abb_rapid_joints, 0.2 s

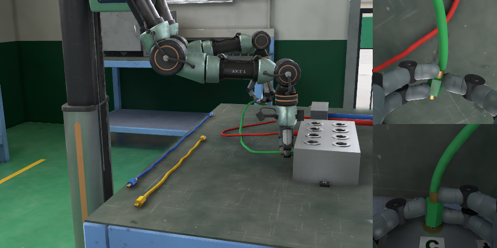R joints 20 1 67 0 -85 -86, 532 -249 859, 4 -1 -100, 8 100 -1, 8, tips 0 -15 130, 12 9 130, -12 12 130. L joints 13 -2 87 -2 -100 -45, 487 225 914, 1 0 -100, -70 71 -1, 6, tips 0 16 130, 12 -3 132, -12 -12 130. Torso joints 880. Base. Camera 376 -1453 1256, -10 96 -24, 100 10 -2
T_ROB_R: MoveAbsJ [20.1,1.1,67.1,0.5,-85.1,-85.6], vmax, fine, tool0;
T_ROB_R: g_MoveTo 8.3;
T_ROB_R: Set_thumb [0.0,-14.9,129.8];
T_ROB_R: Set_index [11.5,9.1,129.8];
T_ROB_R: Set_middle [-11.5,11.8,130.0];
T_ROB_L: MoveAbsJ [12.6,-1.9,87.4,-1.8,-99.6,-45.1], vmax, fine, tool0;
T_ROB_L: g_MoveTo 6.5;
T_ROB_L: Set_thumb [0.0,16.1,130.5];
T_ROB_L: Set_index [11.5,-3.4,132.4];
T_ROB_L: Set_middle [-11.5,-11.6,130.2];
Set_torso [879.8];
Set_base [0.0,0.0,0.0];

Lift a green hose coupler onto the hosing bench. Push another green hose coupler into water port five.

T_ROB_R: MoveAbsJ [24.1,1.6,61.3,0.9,-82.8,-85.9], vmax, fine, tool0;
T_ROB_R: g_MoveTo 0.0;
T_ROB_R: Set_thumb [0.0,-0.9,121.8];
T_ROB_R: Set_index [11.5,0.1,124.8];
T_ROB_R: Set_middle [-11.5,-0.2,125.0];
T_ROB_L: MoveAbsJ [13.2,-2.0,86.4,-1.8,-99.4,-45.1], vmax, fine, tool0;
T_ROB_L: g_MoveTo 0.0;
T_ROB_L: Set_thumb [0.0,7.9,125.5];
T_ROB_L: Set_index [11.5,5.2,126.8];
T_ROB_L: Set_middle [-11.5,-6.8,128.1];
Set_base [-0.2,0.0,0.0];
